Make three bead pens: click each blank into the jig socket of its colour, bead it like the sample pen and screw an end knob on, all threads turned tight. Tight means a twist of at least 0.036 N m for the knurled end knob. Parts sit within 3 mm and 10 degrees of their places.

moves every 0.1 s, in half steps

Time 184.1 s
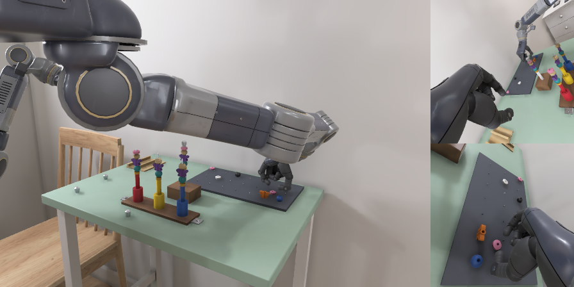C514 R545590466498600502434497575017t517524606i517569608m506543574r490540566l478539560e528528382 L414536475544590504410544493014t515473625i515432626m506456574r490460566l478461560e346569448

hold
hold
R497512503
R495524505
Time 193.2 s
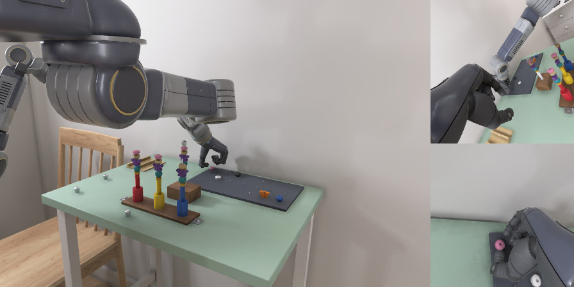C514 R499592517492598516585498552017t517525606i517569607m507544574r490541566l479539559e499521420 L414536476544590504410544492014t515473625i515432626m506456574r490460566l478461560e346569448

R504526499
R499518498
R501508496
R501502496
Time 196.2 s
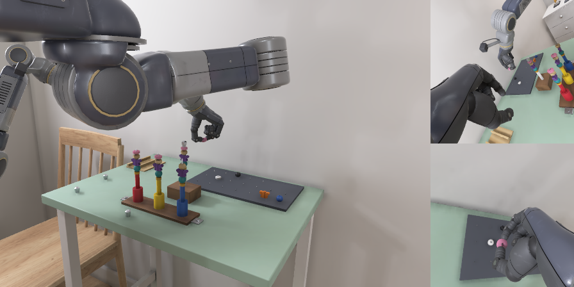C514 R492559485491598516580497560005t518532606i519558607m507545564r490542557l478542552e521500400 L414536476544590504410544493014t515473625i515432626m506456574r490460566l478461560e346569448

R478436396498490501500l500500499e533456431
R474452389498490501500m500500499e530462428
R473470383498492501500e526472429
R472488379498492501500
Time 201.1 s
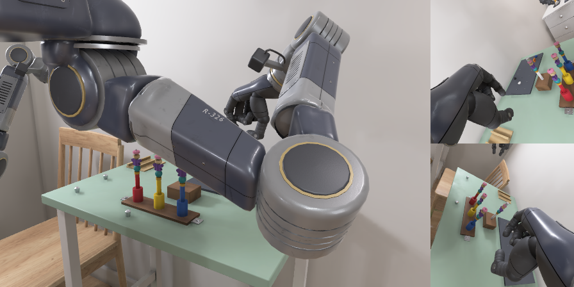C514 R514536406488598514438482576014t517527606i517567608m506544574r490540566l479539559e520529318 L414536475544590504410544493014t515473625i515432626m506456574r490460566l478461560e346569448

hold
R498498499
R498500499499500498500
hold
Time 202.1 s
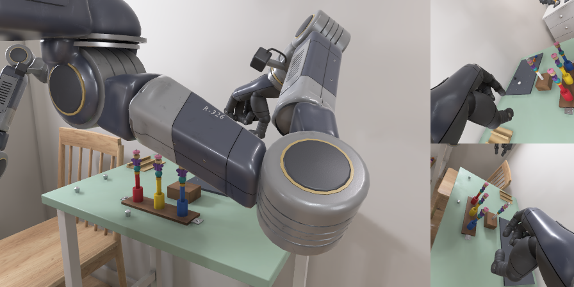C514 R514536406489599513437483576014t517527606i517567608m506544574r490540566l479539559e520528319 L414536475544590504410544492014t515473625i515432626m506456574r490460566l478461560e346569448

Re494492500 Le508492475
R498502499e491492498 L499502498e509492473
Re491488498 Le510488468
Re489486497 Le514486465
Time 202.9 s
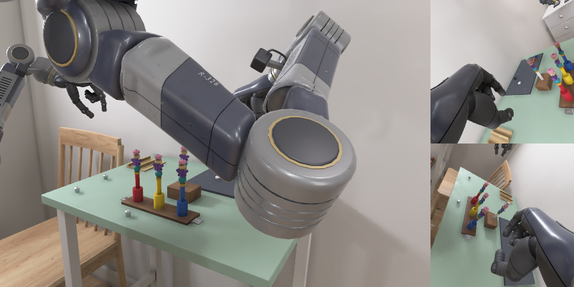C514 R514536406489598513437483576014t517527606i517567608m506544574r490540566l479539559e515523317 L414536475544590504411544493014t515473625i515432626m506456574r490460566l478461560e351563433

Re485482498 Le517474462
Re487480499 Le519472462
R498498499e487482499 Le518472466
Re487484499 L498498499e515476471
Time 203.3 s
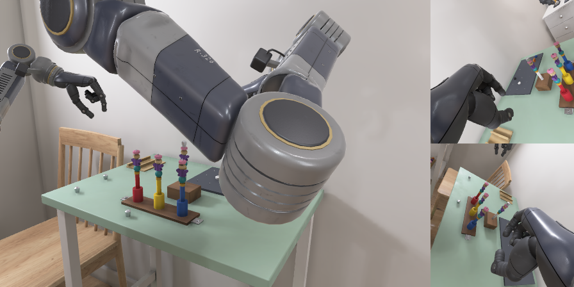C514 R514536406489598513437483576014t517527606i517567608m506544574r490540566l479539559e512519317 L414536475544590504411544493014t515473625i515432626m506456574r490460566l478461560e355557425

Re492486500 Le513478478
Re494488500 Le510482483
R498496499e496490501 Le507486488
Re498492501 L498498499
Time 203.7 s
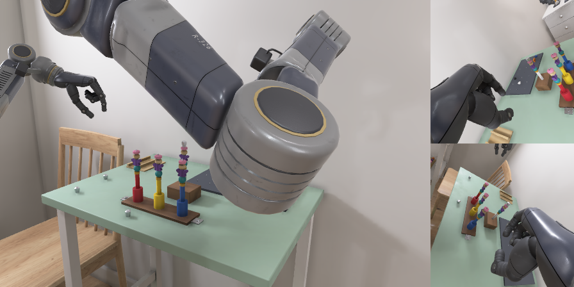C514 R514536406489598513437483576014t517527606i517567608m506544574r490540566l479539559e510516316 L414536475544590504410544492014t515473625i515432626m506456574r490460566l478461560e358553420

hold
hold
hold
L496526507495482505500t500499500i500502500
L494556518490462511500
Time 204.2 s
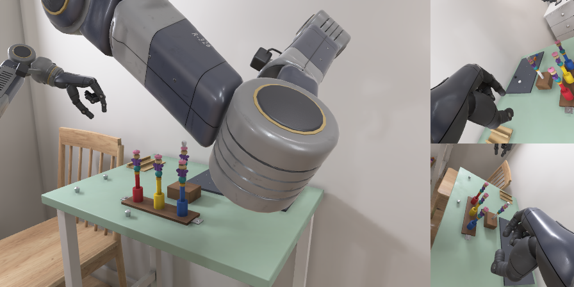C514 R514536406489598513437483576014t517527606i517567608m506544574r490540566l479539559e510516316 L414538476542591505410542487014t515473625i515433626m506456574r490460566l478461560e359553418

L496572522490450515500
L494576524488446518500
L494578524488446518500
L495580526488446516500
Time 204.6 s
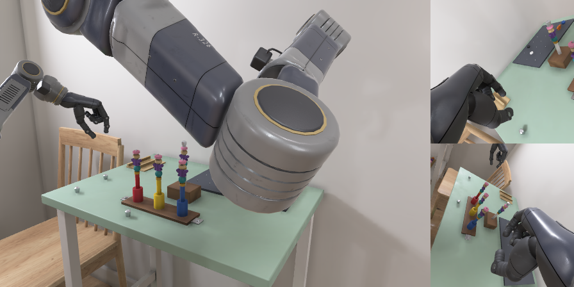C514 R514536406489598514437483576014t517527606i517567608m506544574r490540566l479539559e510516316 L413555482528596509418529450012t515472625i515434626m506456574r490460566l478461560e370554402

L495580526488446516500
L495580526488446518500
L495580526488446518500
L495578528490446517500e505496488
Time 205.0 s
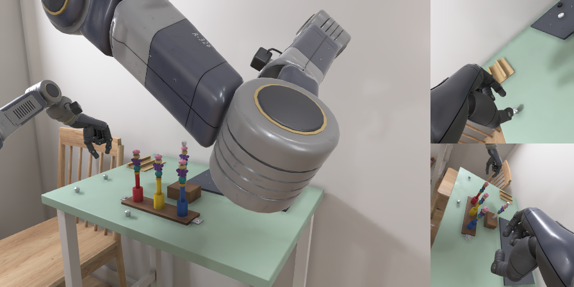C514 R514536406489598514437483576014t517527606i517567608m506544574r490540566l479539559e510516316 L411573487512599507442513419012t515472625i515434626m506456574r490460566l478461560e373552394

L495570526492450515500
L496558522493458512500
L495534514496476507500
hold
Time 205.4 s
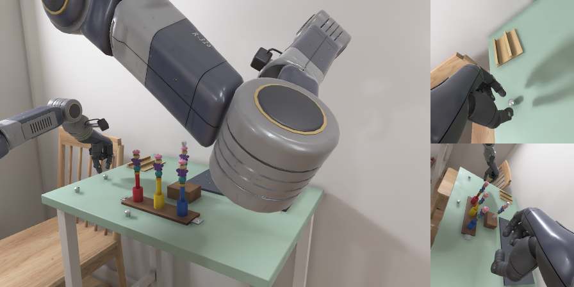C514 R514536406489598513437483576014t517527606i517567608m506544574r490540566l479539559e510516316 L410585492502600503467504406012t515472625i515434626m506456574r490460566l478461560e372552396

L498500501501498502500
hold
hold
L499514504
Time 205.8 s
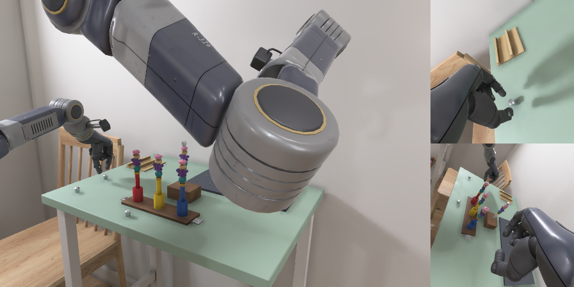C514 R514536406489598514437483576014t517527606i517567608m506544574r490540566l479539559e510516316 L410585492501600503468503405012t515472625i515434626m506456574r490460566l478461560e372553396

L500526508
L500528506499500498500
L501524502
L499516498
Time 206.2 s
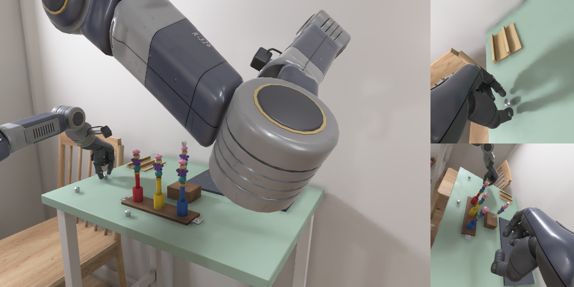C514 R514536406489598513437483576014t517527606i517567608m506544574r490540566l479539559e510516316 L411591493501600503468503405012t515472625i515434626m506456574r490460566l478461560e371553397

hold
hold
hold
Lt500494500i500505500
hold
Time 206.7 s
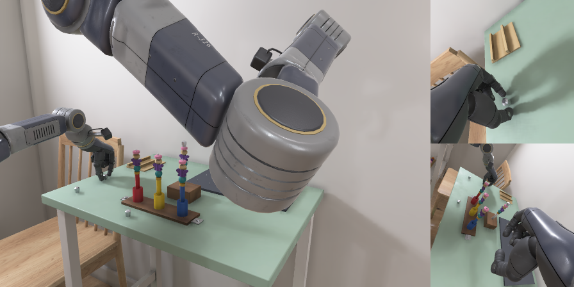C514 R514536406489598514437483576014t517527606i517567608m506544574r490540566l479539559e510516316 L411592493501600503468503405010t515471625i515435626m506456574r490460566l478461560e372553396

Lt500494500i501506500
Lt500495500i501506500
Lt500495500i501506500
Lt500496498i500504498
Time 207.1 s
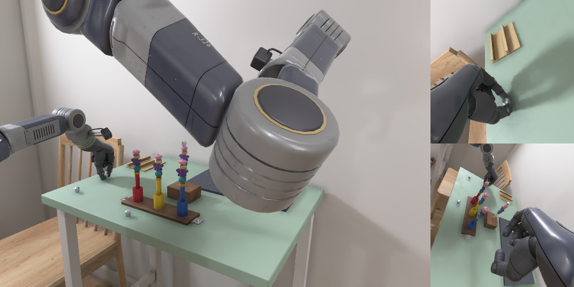C514 R514536406489598514437483576014t517527606i517567608m506544574r490540566l479539559e510516316 L411592493501600503468504405003t515466625i516440626m506456574r490460566l478461560e372553396

Lt501491497i501508497m500500498r500500498l501500498
Lt501488495i502512495m500500497r500500497
L498488499t501488496i502511496m500500497r500500497l501499497
L499470498t501488496i502512496m500500497r500500497
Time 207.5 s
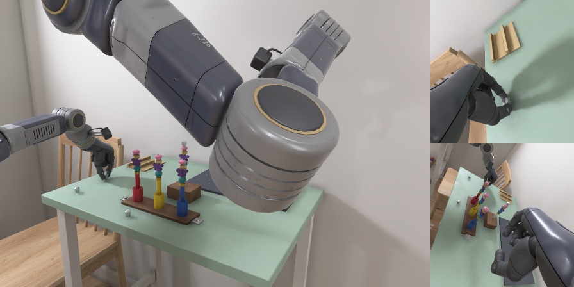C514 R514536406489598514437483576014t517527606i517567608m506544574r490540566l479539559e510516316 L411591493501600503468503405002t515465624i516441625m506456571r490460564l479461557e372553396

L511454487m500500497r500500497l501500498
L530444471500498500500m500500497r500500497l500500498
L546438457500496500500
L558430447500496500500m500500497r500500497l500500498
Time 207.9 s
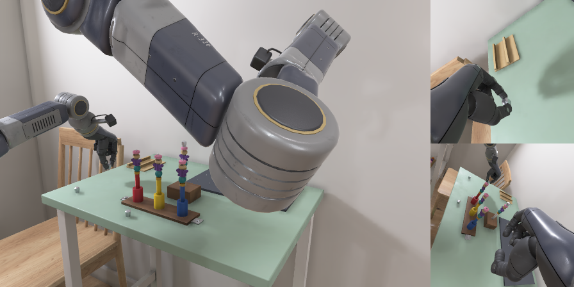C514 R514536406489598513437483576014t517527606i517567608m506544574r490540566l479539559e510516316 L417579488501600504470504405002t515465624i516441625m506456568r490460560l479460555e370553398

L563426442500496500500
L565426439500496500500m500500497r500499497l500499498
L565428439498496501500e460488668
L566430439498496501500m500499498l500499498e500472678
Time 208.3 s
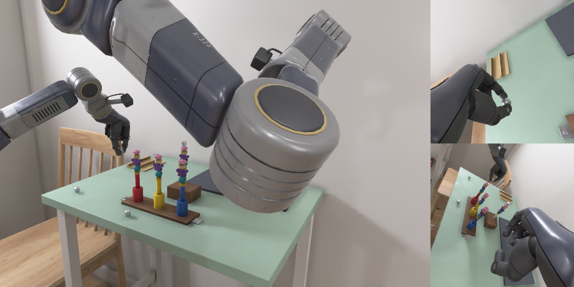C514 R514535406489598514437483576014t517527606i517567608m506544574r490540566l479539559e510516316 L432564475501600504473504404002t515465624i516441625m506456565r490459557l479459552e361553420

L570436438498494499500m500499498r499499499e550462648
L577442432498494499500e585460610
L570454436e592464573
L554472448500498500500r500498499l500499500e574474536
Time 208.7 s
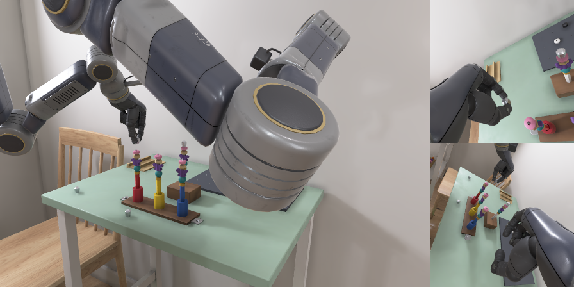C514 R514536406489598513437483576014t517527606i517567608m506544574r490540566l479539559e510516316 L447552461501600504476504403002t515465624i516441625m506455563r490459556l478459551e376545445

L541482460e561498482
L536486465499498498500e559518433
L538490463e558522416
L547496452500498500500e560510422
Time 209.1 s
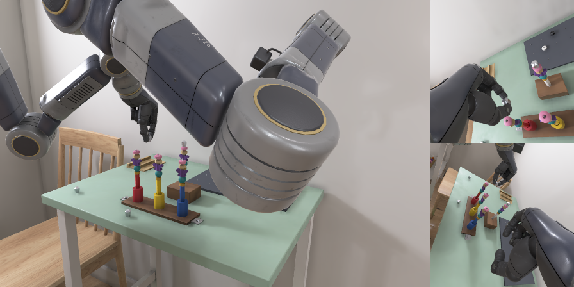C514 R514536406489598513437483576014t517527606i517567608m506544574r490540566l479539559e510516316 L457548453501600504478504403002t515465624i516441625m506455563r490457556l478458551e390547435

L558498445500496500500e562498432
L566498439500496500500e565486439
L575498430500496500500e566478445
L571498431e560474455
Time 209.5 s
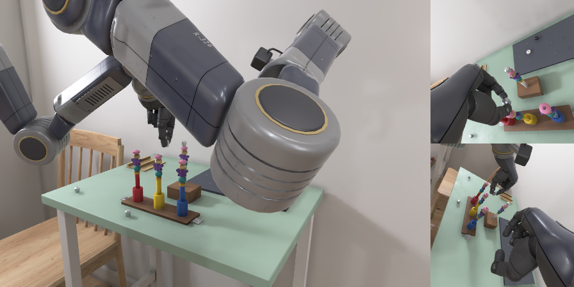C514 R514536406489598513437483576014t517527606i517567608m506544574r490540566l479539559e510516316 L469548442500600503481503402002t515465624i516441625m506455563r490457556l478458551e404544421

L557498443499498498500e548476469
L536498464499498498500
L514498484
hold
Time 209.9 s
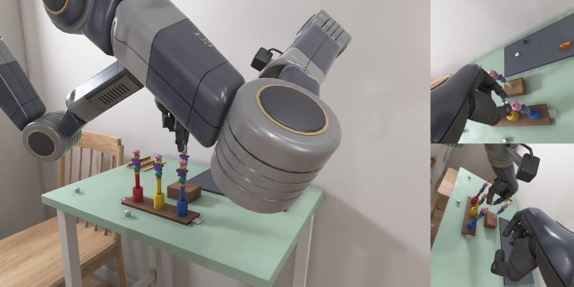C514 R514536406489598514437483576014t517527606i517567608m506544574r490540566l479539559e510516316 L480548431500600504483504402002t515465624i516441625m506455563r490457556l478458551e411540416

hold
hold
L496514499
L494526500
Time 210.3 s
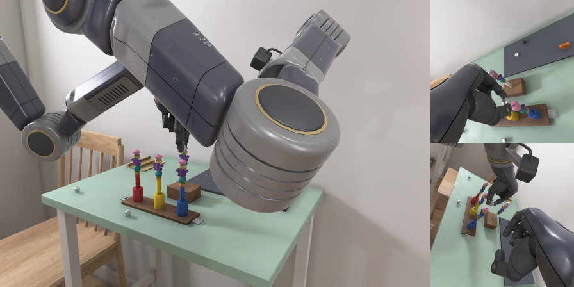C514 R514536406489598514437483576014t517527606i517567608m506544574r490540566l479539559e510516316 L480549431501600503482504402002t515465624i516441625m506455563r490457556l478458551e410541416

L494526502
L496516501499506498500
L498508501500538500500
L498502501500574500500t502488496
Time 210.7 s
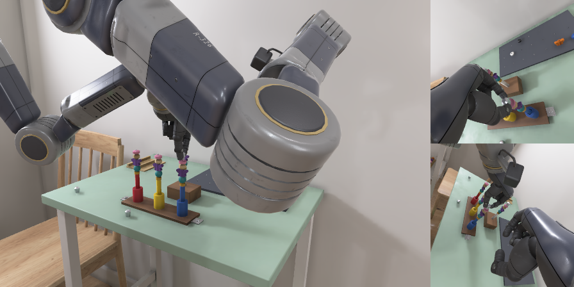C514 R514536406489598514437483576014t517527606i517567608m506544574r490540566l479539559e510516316 L480553432501600503471503404002t515465624i516441625m506455563r490457556l478458551e406543417

L496502501500590500500
L496502501500594500500
R498500501 L498502501500594500500
L498502499499594498500
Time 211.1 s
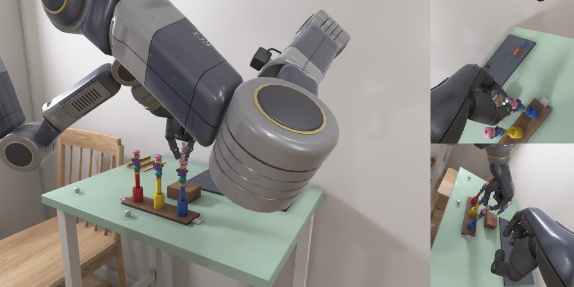C514 R514536406489598514437483576014t517527606i517567608m506544574r490540566l479539559e510516316 L480553432502600502417503444002t516465624i516441625m506455563r490457556l478458551e394548421

L498502499499594498500
L498500501499588498500
L498494501499556498500
L498490499
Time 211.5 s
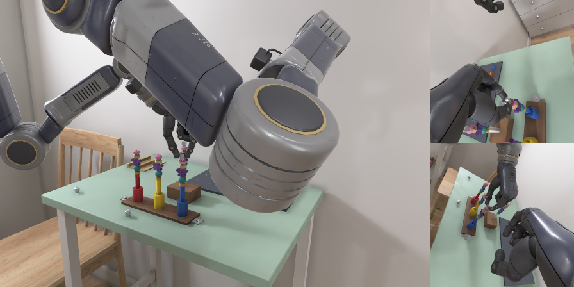C514 R514536406489598514437483576014t517527606i517567608m506544574r490540566l479539559e510516316 L480553432503600500400503499002t516465624i516441625m506455563r490457556l478458551e391549425

hold
hold
hold
L498496499t500494498i500506498
L498498499501498498500t500501500i500501500
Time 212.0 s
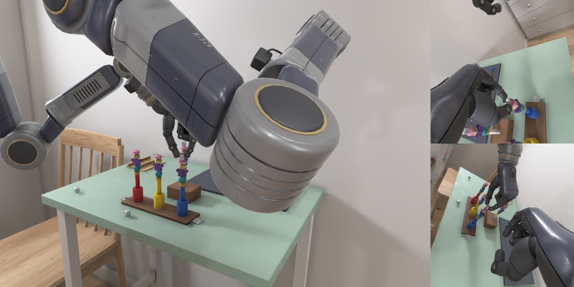C514 R514536406489598513437483576014t517527606i517567608m506544574r490540566l479539559e510516316 L480553432504600500400504500003t516466624i516441626m506455563r490457556l478458551e391549425

L495500497505478488500t500501500i500498500
L493500496507458480500t500502500i500497500
L490500494508448475500t500503500i500496500
L493500496509446473500t500507500i500492500m500500502r500501502l500501501
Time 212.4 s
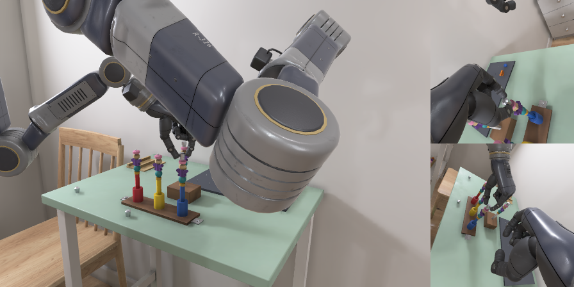C514 R514536406489598514437483576014t517527606i517567608m506544574r490540566l479539559e510516316 L480553431516599507405517475007t516469624i516438626m506455563r490457556l478458551e383552419

L495502495509446473500t499512500i499488500m500503504r500503503l501502505
L495504495508450475500m500500505r500501505l500501503
L490506492506470484500m500500506r500501503l501502503
L485510492502490493500m500500506r500500502l501502503
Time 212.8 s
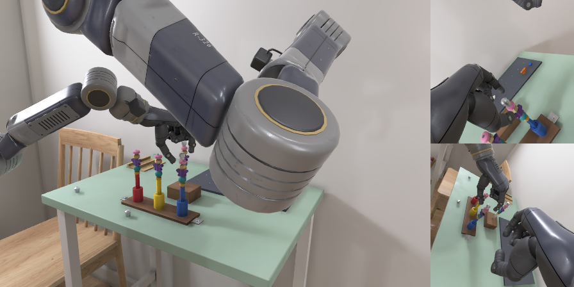C514 R514536406489598514437483576014t517527606i517567608m506544574r490540566l479539559e510516316 L479553431528594519422534447024t515480624i515426626m506456568r490459560l478460555e376553414

L486508495m500500505r500500502
Lm500500503r500500502
Lm500500502r500500502l500500502
Lr500500502
L498500499r500500502
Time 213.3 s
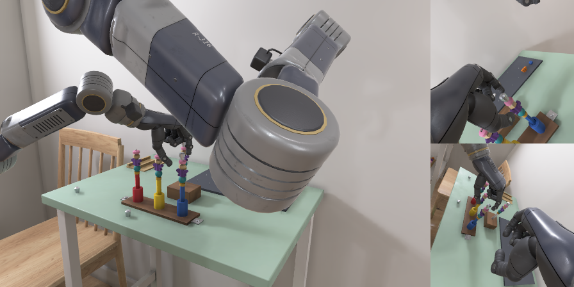C514 R514536406489598514437483576014t517527606i517567608m506544574r490540566l479539559e510516316 L478555430528594519423534447025t515481624i515426626m506456574r490459564l479462559e374553414

L493500496r500500502l500499501
L489500490
L490498480
L492498471
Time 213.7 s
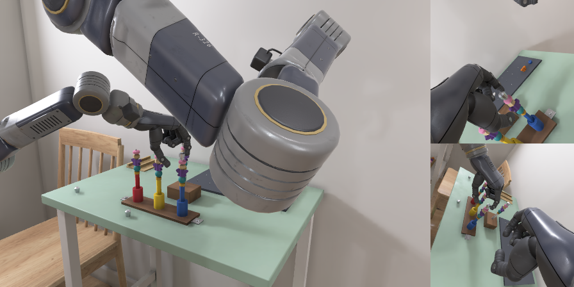C514 R514536406489598513437483576014t517527606i517567608m506544574r490540566l479539559e510516316 L477555428529594520423535446026t515481624i515424626m506456574r490459565l478461560e373554413

L483500474
L469500485i500504499
L466500505i500505499
L473498524
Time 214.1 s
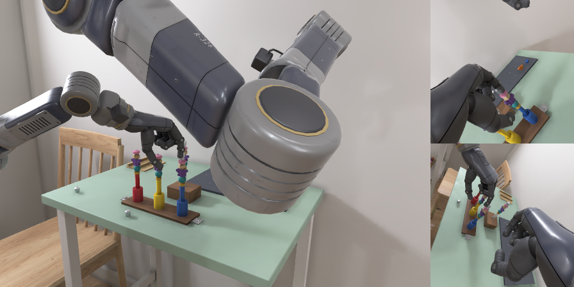C514 R514536406489598514437482576014t517527606i517567608m506544574r490540566l479539559e510516316 L472555425528594519423534447024t515481624i515427625m506456574r490459565l478461560e369554412

L494498533
L514500527i500499500
L526500512
L527500493i500497501
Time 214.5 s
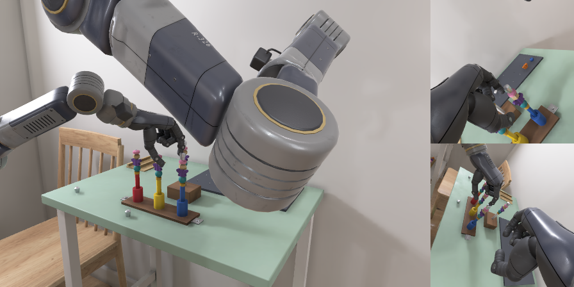C514 R514536407489598513437483576014t517527606i517567608m506544574r490540566l479539559e510516316 L474555430528594519423534446024t515481624i515428625m506456574r490459565l478461560e370554413

L516498475
L501498467
L482498472
L469498485i500503500
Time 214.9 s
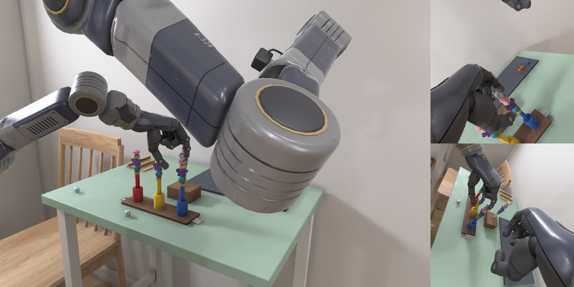C514 R514536406489598514437483576014t517527606i517567608m506544574r490540566l479539559e510516316 L476555425528594519423534447026t515481624i515423626m506456574r490459565l478461560e372554413

L469500506i500504499
L475500523
L492500533500498500500
L512500528i499499500
